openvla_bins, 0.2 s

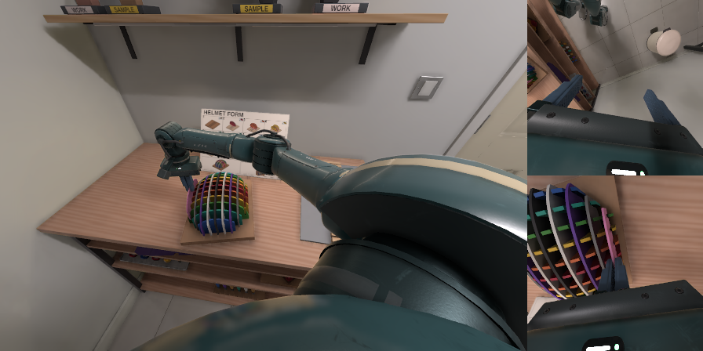R -264 43 651, 0 76 65, -100 6 -7, 3. L -404 193 -29, -1 76 65, -71 46 -54, 110. Base. Head -45 41. Camera 586, 0 -76 -65

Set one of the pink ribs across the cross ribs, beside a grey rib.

128 128 128 128 128 128 0 128 128 128 128 128 128 255 128 128 128 128 128
